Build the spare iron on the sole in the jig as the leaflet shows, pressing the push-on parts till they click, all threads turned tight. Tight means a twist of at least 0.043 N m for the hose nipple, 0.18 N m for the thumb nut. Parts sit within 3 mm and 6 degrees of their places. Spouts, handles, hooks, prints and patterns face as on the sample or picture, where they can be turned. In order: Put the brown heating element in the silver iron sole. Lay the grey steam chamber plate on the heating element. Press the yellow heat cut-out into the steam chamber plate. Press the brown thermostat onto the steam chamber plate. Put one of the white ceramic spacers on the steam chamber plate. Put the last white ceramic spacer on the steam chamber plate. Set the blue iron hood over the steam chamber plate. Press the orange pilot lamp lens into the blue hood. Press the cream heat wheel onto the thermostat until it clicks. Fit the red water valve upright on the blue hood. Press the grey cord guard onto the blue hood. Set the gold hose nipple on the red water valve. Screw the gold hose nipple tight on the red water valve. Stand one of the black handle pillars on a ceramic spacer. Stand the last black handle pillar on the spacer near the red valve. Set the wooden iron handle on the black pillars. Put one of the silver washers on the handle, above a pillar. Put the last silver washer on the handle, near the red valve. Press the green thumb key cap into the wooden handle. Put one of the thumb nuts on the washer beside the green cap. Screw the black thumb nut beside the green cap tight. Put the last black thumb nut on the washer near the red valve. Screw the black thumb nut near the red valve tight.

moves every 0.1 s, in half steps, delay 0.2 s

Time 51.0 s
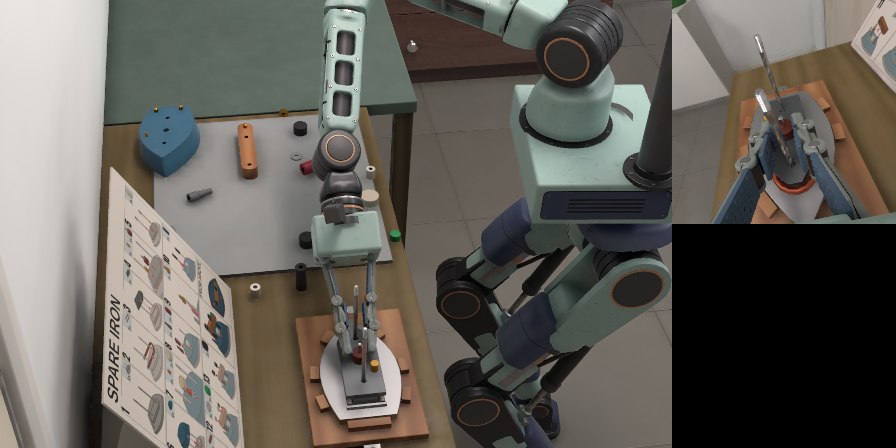C542 R509783512512551415401499486020e513705648

R500498500
hold
R500502500
R500504500500500500510
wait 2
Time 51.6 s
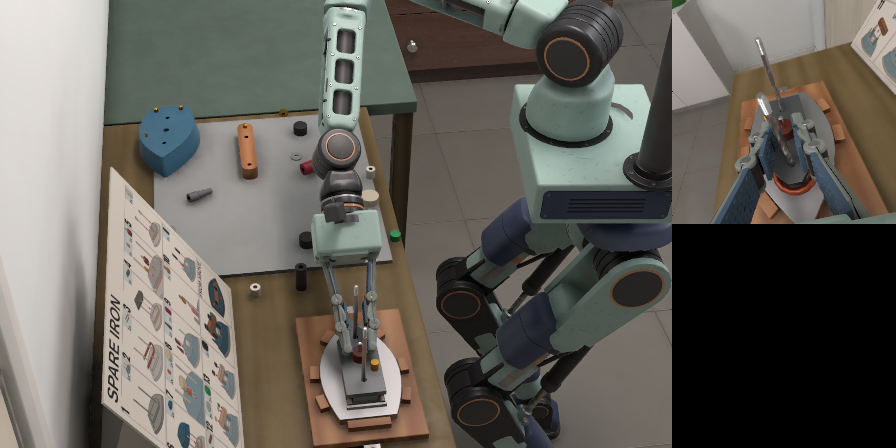C542 R509783512512551415401499486021e513705648

hold
R500498500
R500486500
R500466500
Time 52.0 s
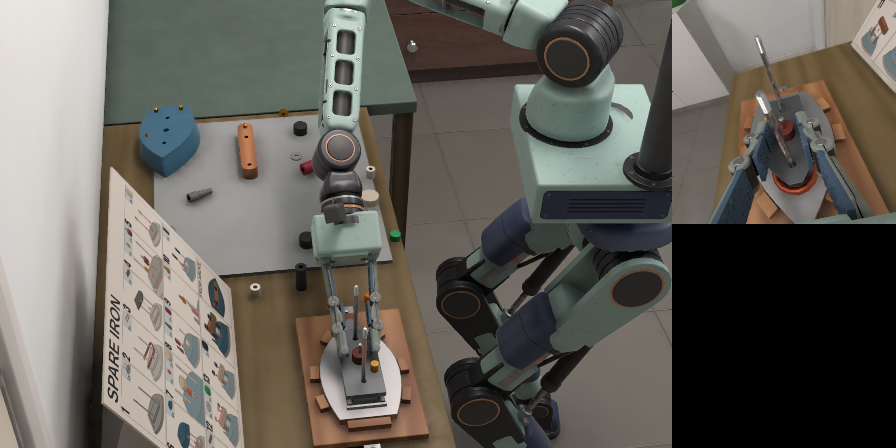C542 R509783512512551415401499486030e513705648

R500438500
R500414500
R502400500
R500398504
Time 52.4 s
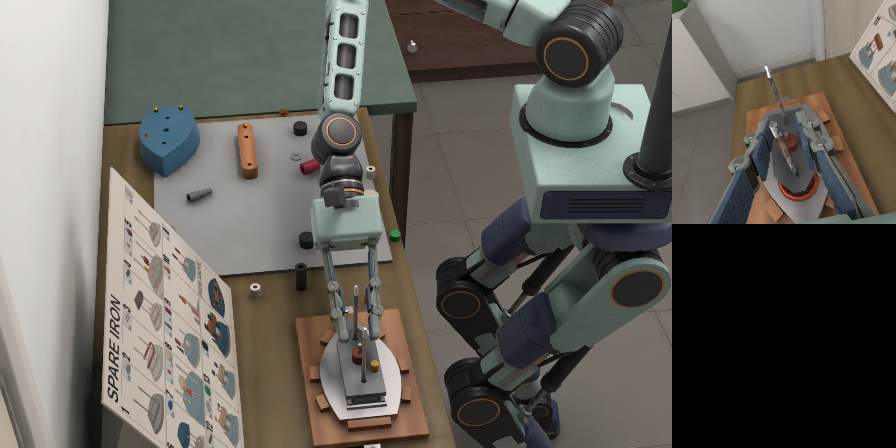C542 R509770512512551415401499486030e516695649

R502416516504500500500
R503440534508500499500
R506476562516502496500
R504506586524504496500
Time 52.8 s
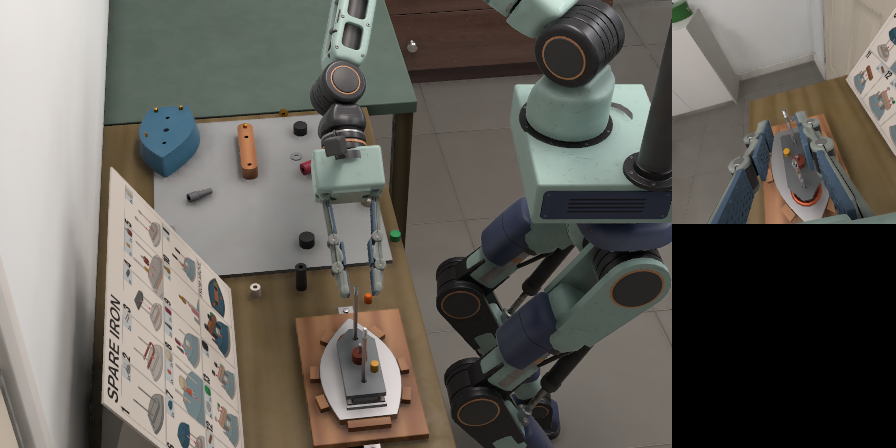C542 R509752516511554417401500486030e525679651

R505526598528504497500
R506534604530504497500e565434508
R508536608530506497500e564438500
R506536606530506499500e560444494
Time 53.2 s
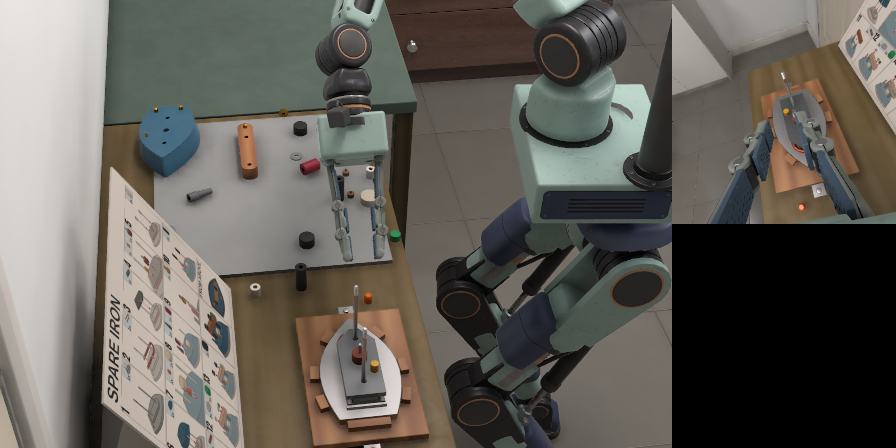C542 R510756536510569428401504490030e539664654

R506536604530506499500e555448487
R506536608530506497500e552452481
R506536608532506499500e550456475
R506536608532506499500e545458469
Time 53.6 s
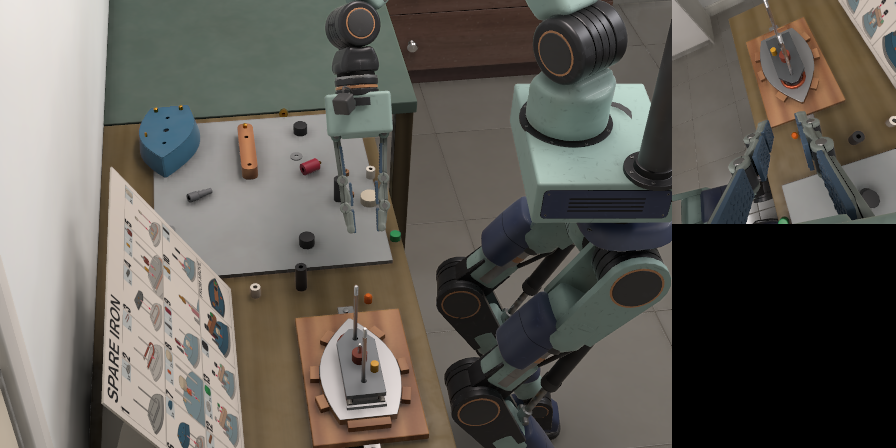C542 R512763559508582444400507497030e552653653

R506536608532506499500e539462466
R504534608530508501500e533464465
R506534606530508501500e527468463
R506534608532508501500e520474462
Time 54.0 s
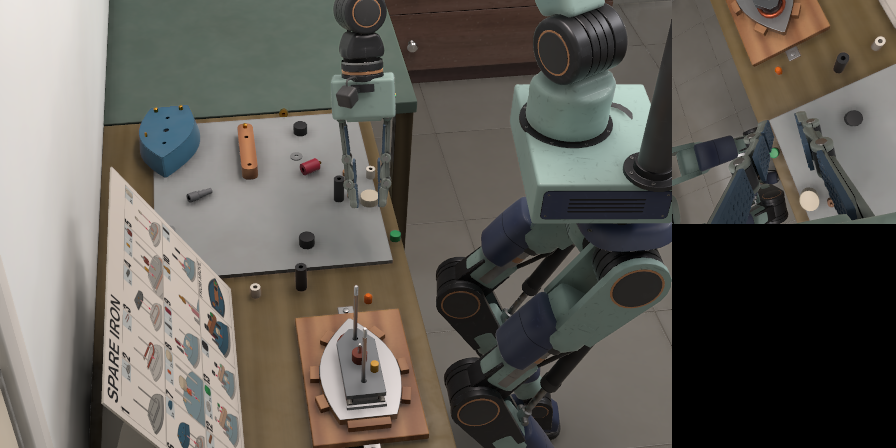C542 R513770582505593463400507504030e561645647

R506534608532508501500
R506534608532508503500
R504532602530506503500
R503528596528506503500
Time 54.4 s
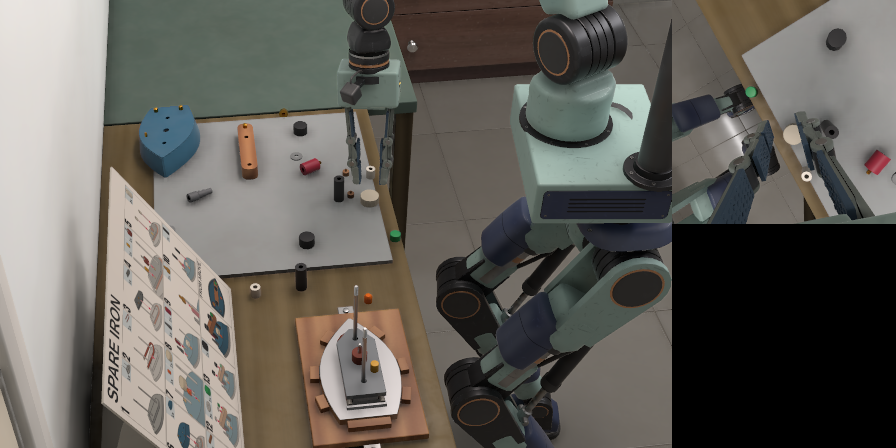C542 R515777605502599484401504512030e564641640

R505522572522506502500
R502514546514504503500
R500506522508500501500
hold
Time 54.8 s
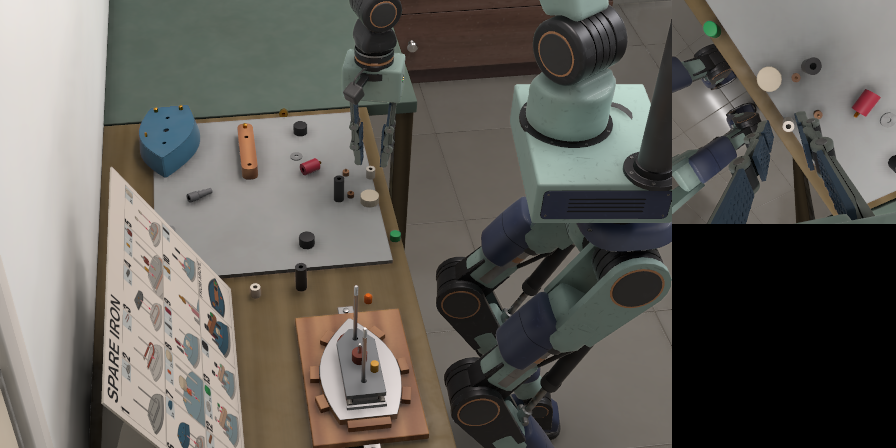C542 R516782621500600499401500516030e563640636

hold
R500502500
hold
R500512500
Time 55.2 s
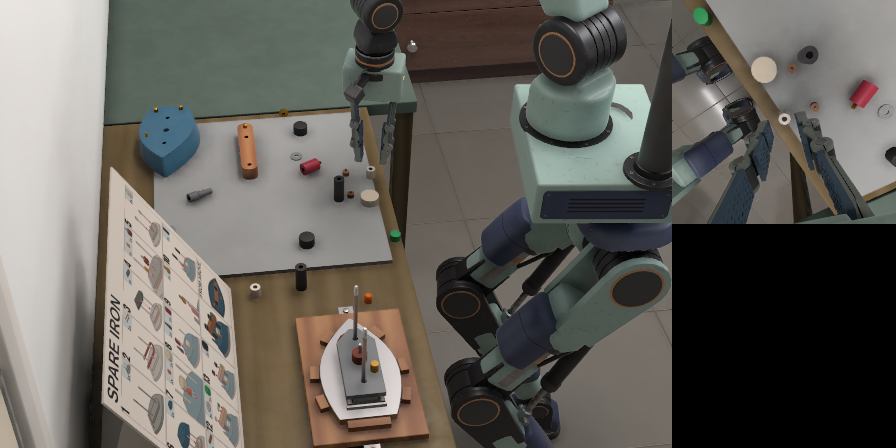C542 R516782622500600500401500516030e563640636

R500522498
R500532498
R500536500
R500530500
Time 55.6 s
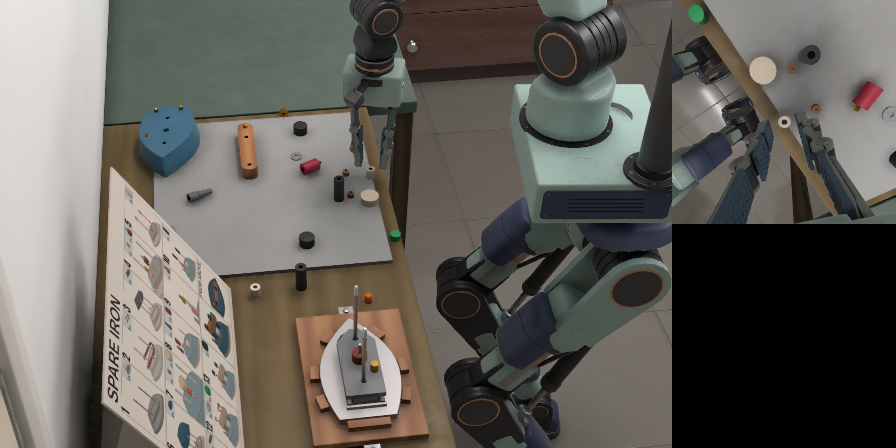C542 R516787622500600500401500516030e559642637

R500518500
hold
R500502500
hold
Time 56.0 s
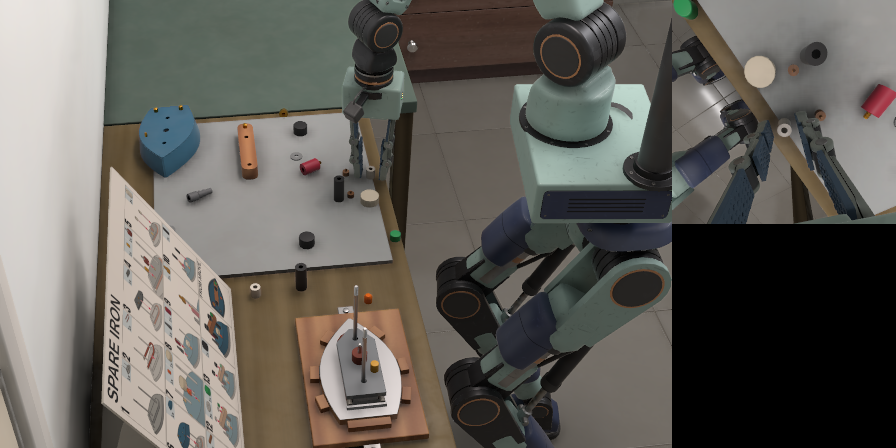C542 R516791622500600500401500516030e554644637

R500500500500500500476
hold
hold
hold
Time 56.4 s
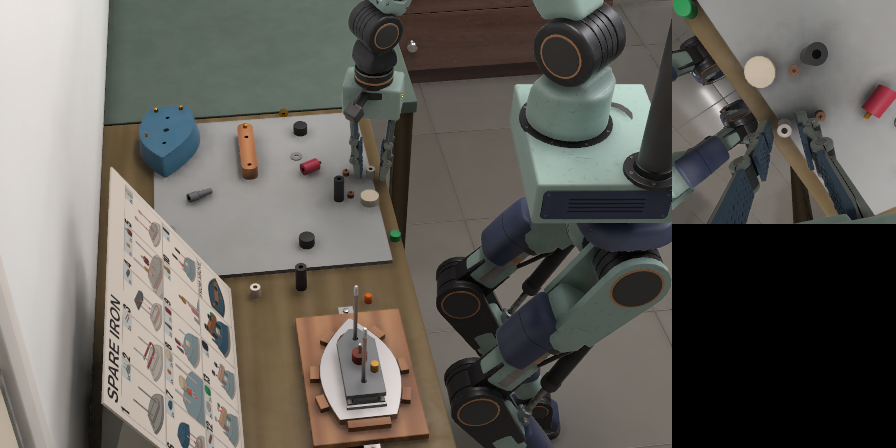C542 R516791622500600500401500516024e554644637

hold
hold
hold
hold
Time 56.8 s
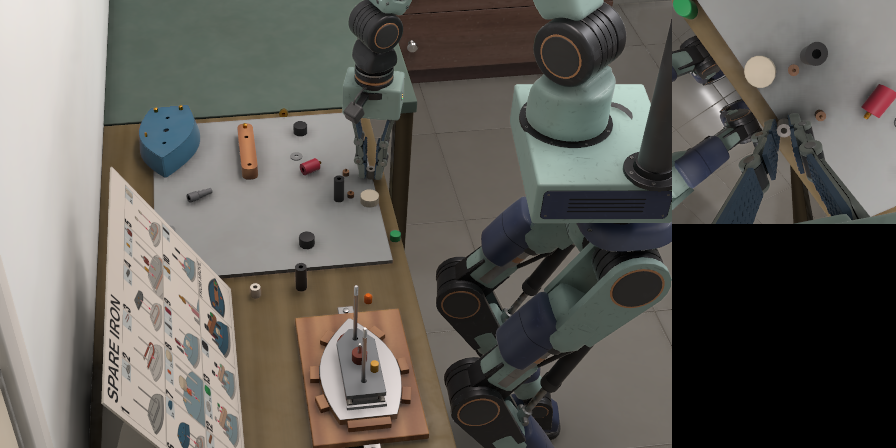C542 R516791622500600500401500516014e554644637

R500492500
R500482498
R498470484
R497462468
R496460442500498500500
R494462420
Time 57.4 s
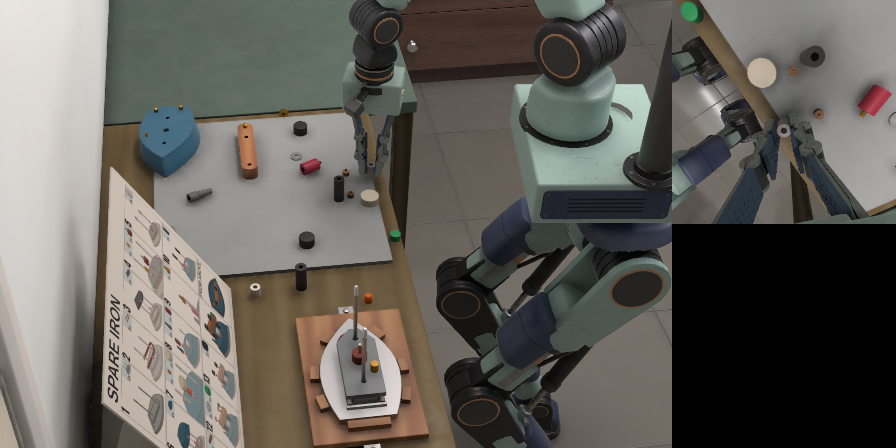C542 R516786619500600501401500516014e559641634

R493466406500496500500
R492466400
R492468400498496498500
R492468400498496498500e488500477
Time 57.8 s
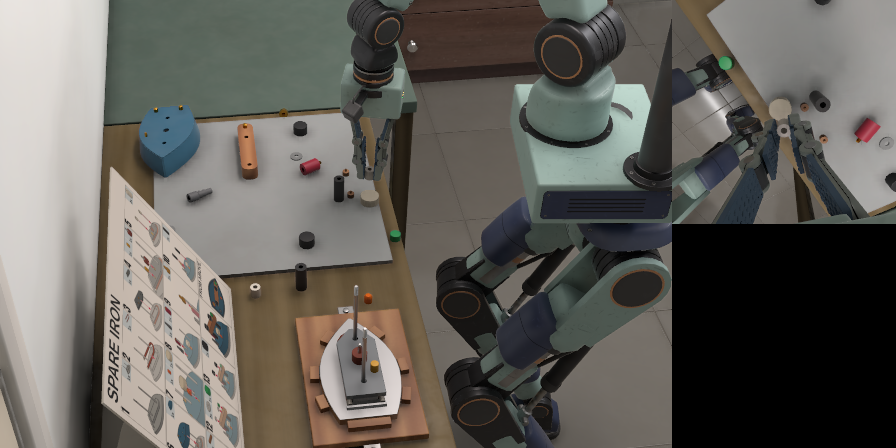C542 R514778602500600501401499514014e561638625

R490468400498496500500
R492466398498496500500
R492466398
R492468400498496500500
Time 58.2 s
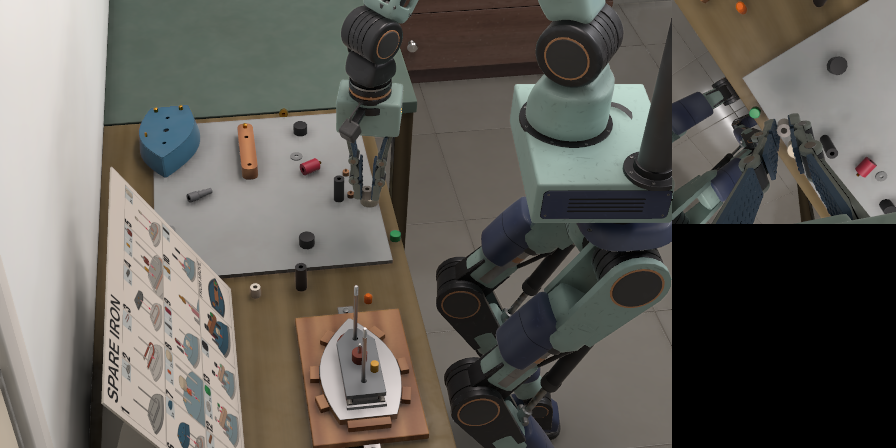C542 R512771580500600501401500511014e558638618

R492468400498496500500
R492466398500496500500
R490468400500496500500
R490468398498496500500
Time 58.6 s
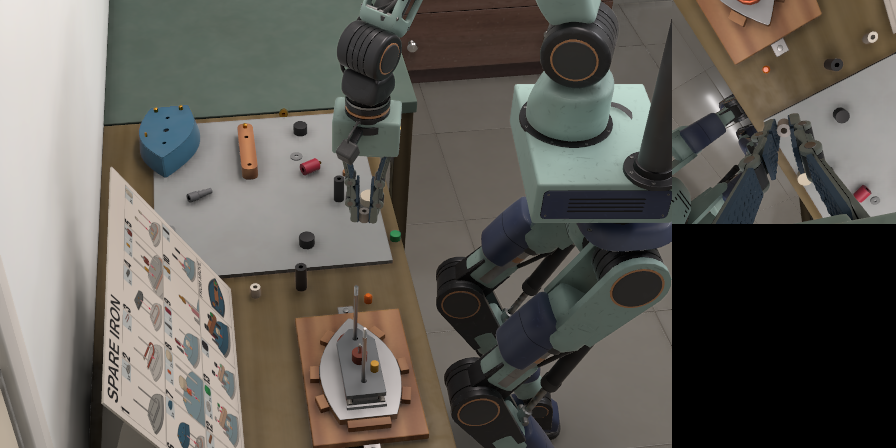C542 R511763559500600501400500508014e553640611

R492466400e462522463
R493466402498496500500
R493470406
R494472414500498500500
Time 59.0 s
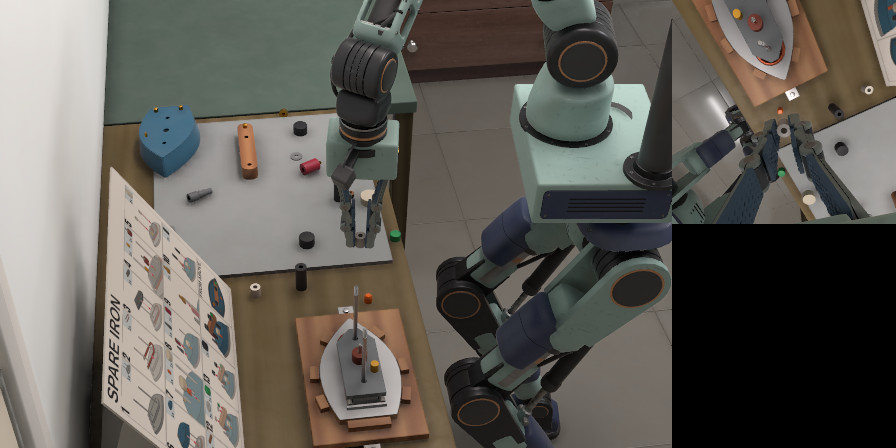C542 R509756537500600501400500506014e545644602

R496478434500498500500
R496486458
R498494480
hold
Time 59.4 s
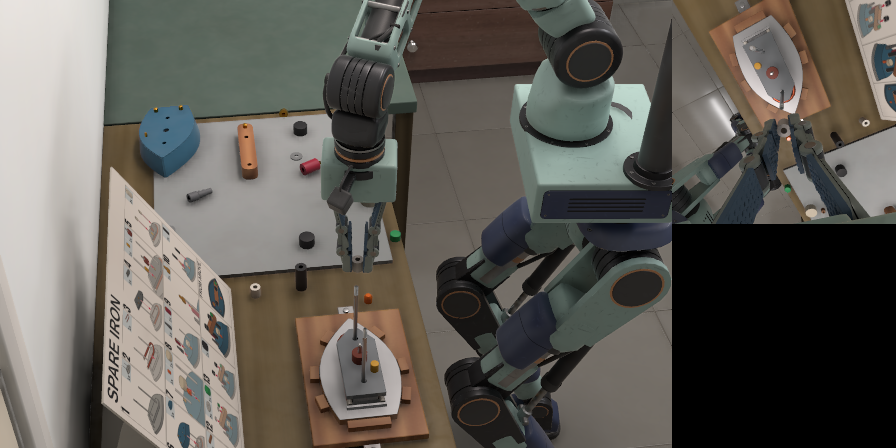C542 R508751520500600501400500504014e540649594

hold
hold
R500508500
R500516500
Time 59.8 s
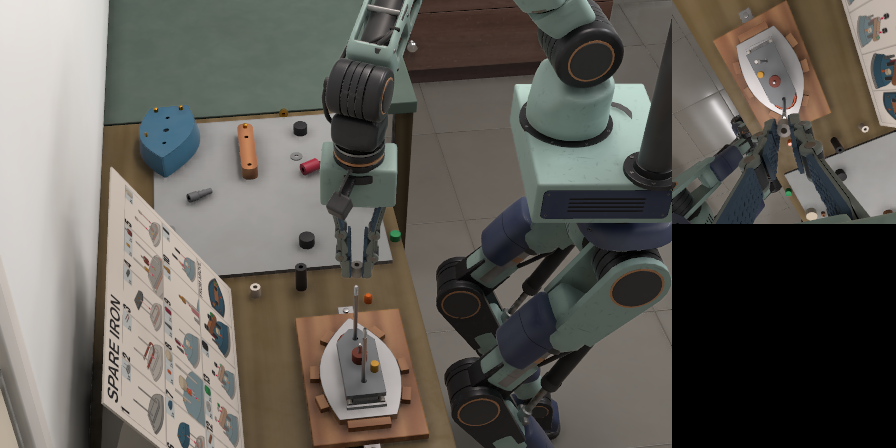C542 R507750519500600501400500504014e540649593

R500524500
R500526500
R500524500
R500522500
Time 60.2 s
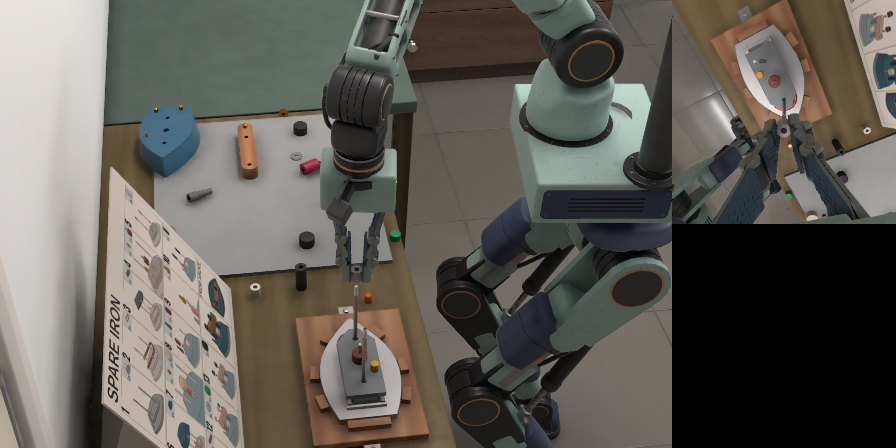C542 R507754519500600501400500504014e539650592

R500522500498500502500
R500524502
R500520502500500500500
R500514500
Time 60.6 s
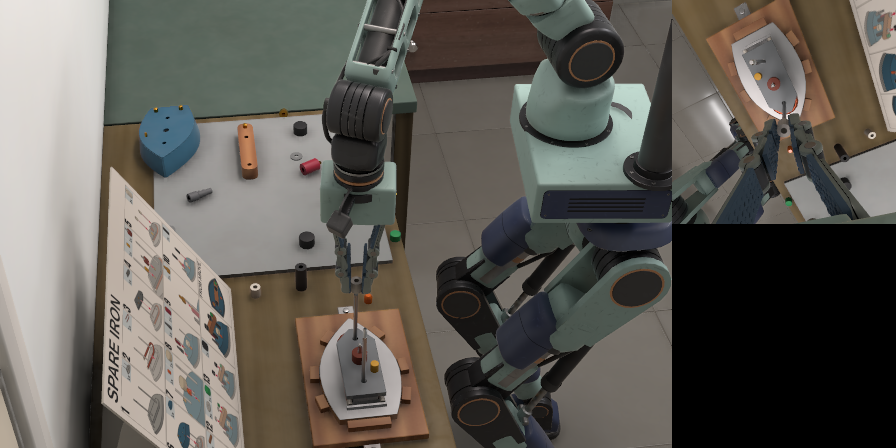C542 R507759519499600500400499504014e538651592

hold
hold
hold
hold
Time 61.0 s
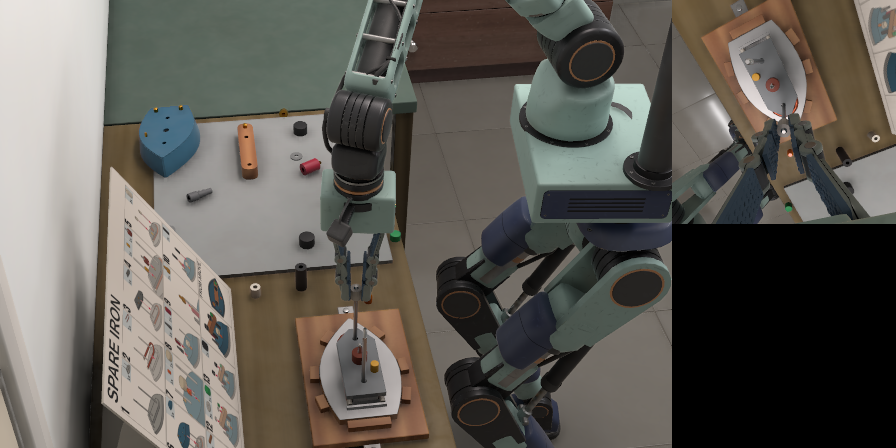C542 R507761519500600501400500504014e537652591

R500512500
R500526500
R500544500
R500554500
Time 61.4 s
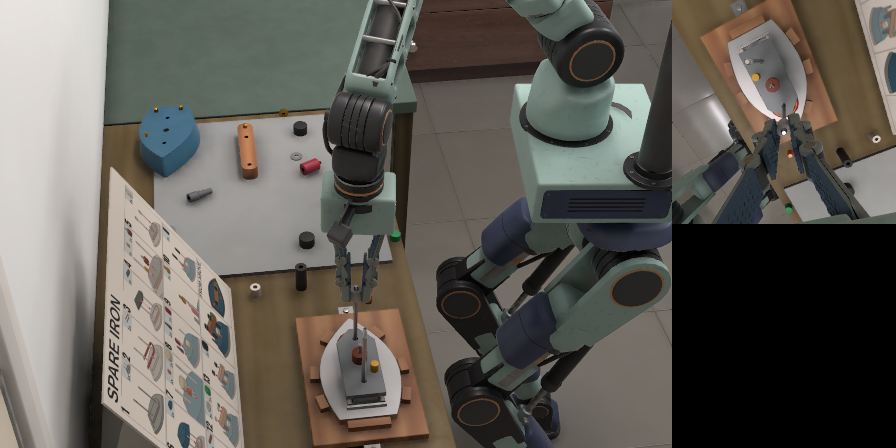C542 R507764519500600501400500504014e536653591

R500560500e477526490
R500556500
R500550500
R500540498
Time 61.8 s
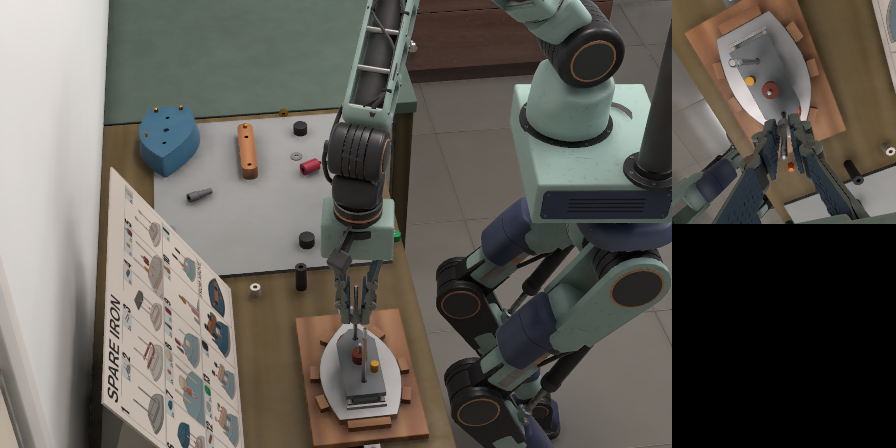C542 R507776519500600501400500504014e531658588

R500526500
R500512500500500500510
R500504500
hold
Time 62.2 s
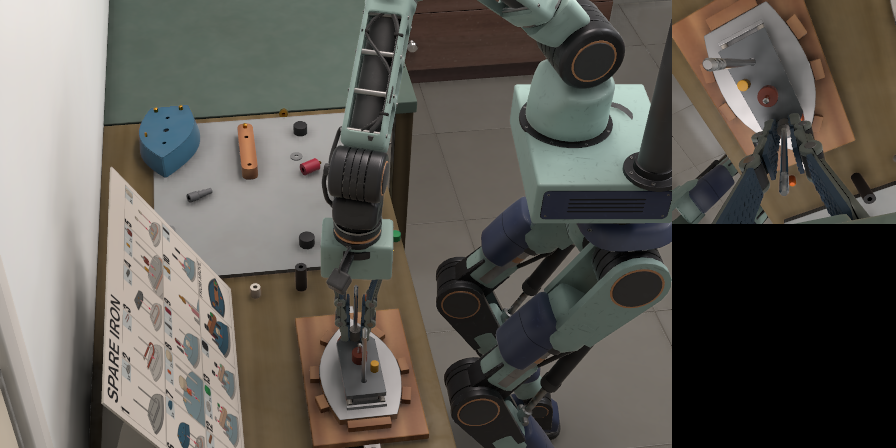C542 R507782519500600501400500503016e529661586

hold
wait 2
R500486500
R500466500
R500438500
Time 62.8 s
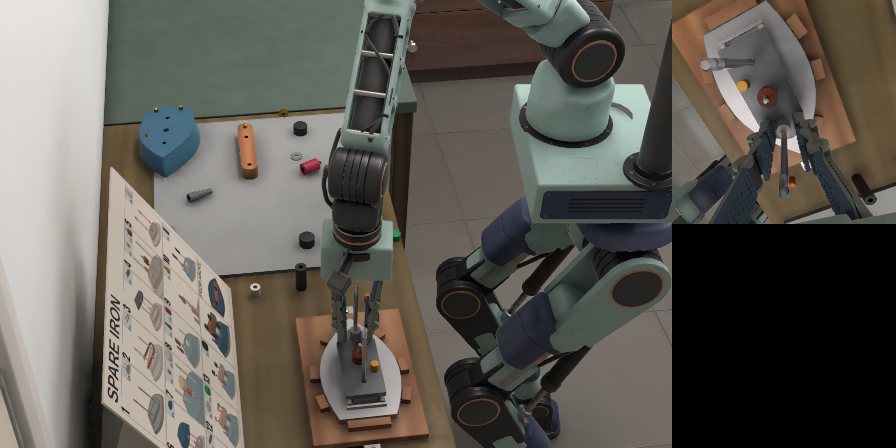C542 R507782519500600501400500503025e530661586

R500418500
R500402502
R500402502500500500505
R491418507500502500500
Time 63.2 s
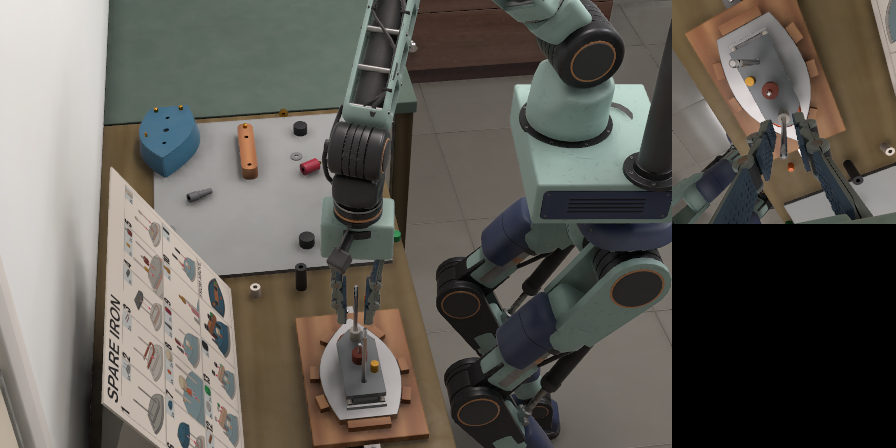C542 R507768519500600500400499503025e536653590

R481442514500504500500e510486523
R463486530500508498500
R448524543500512498500
R441550550500514500500
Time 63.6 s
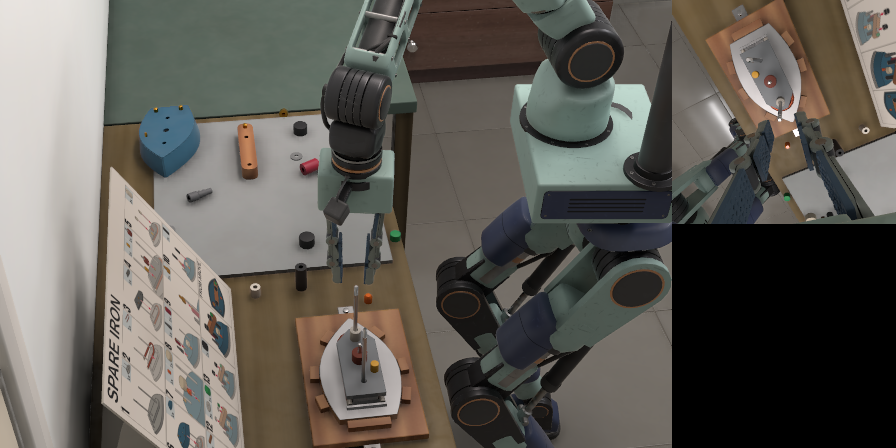C542 R505752521499600500400499506030e539650595

R437560552500514500500
R435564555502514500500
R431564555500514502500
R435562553500514502500
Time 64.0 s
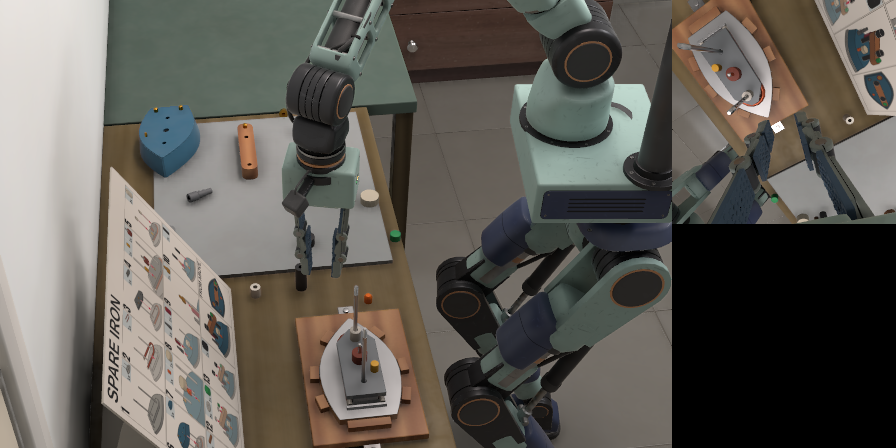C542 R492763532500600500401500516030e532655599

R437560554500514500500
R437560552500514500500
R442552548500514502500
R457540536500510502500
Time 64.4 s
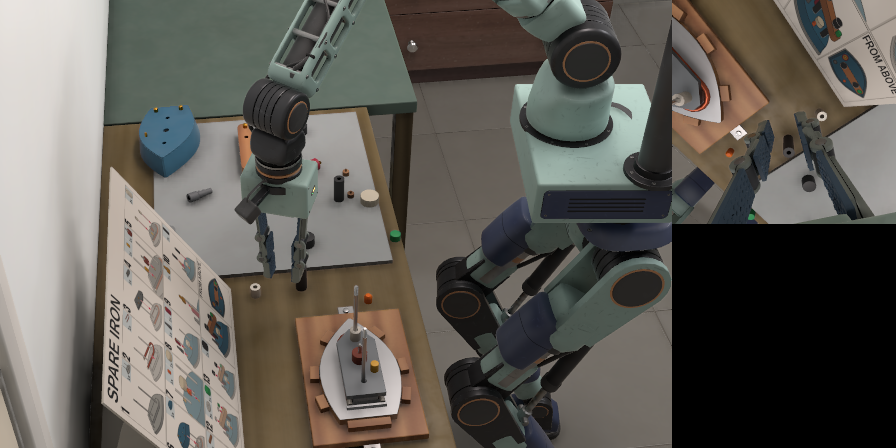C542 R477776544501600500403500526030e524663602

R474526523500506502500
R487512509
R496504502
hold
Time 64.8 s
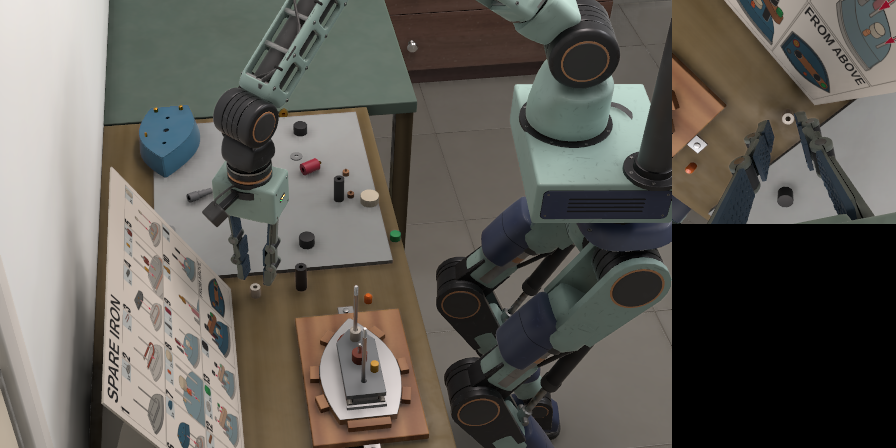C542 R469784551500600500405500532030e520667604

hold
hold
R500510500
R500522500
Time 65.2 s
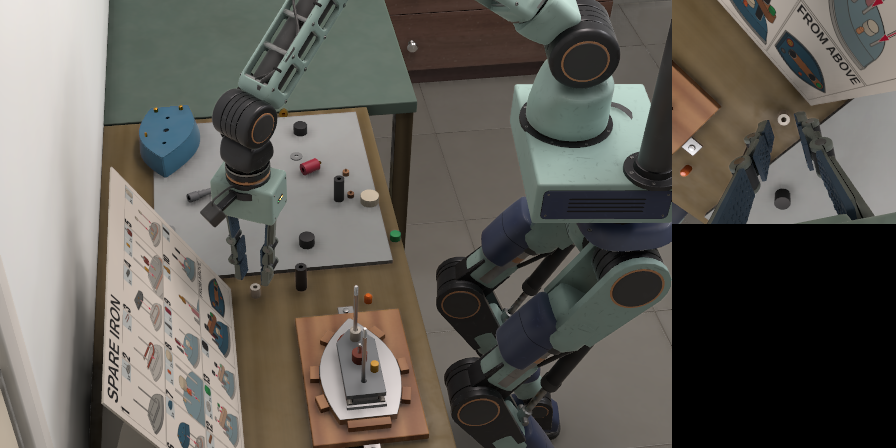C542 R469784551499600500405499532030e520667604

R500534500
R500536500
R500530500
R502518500
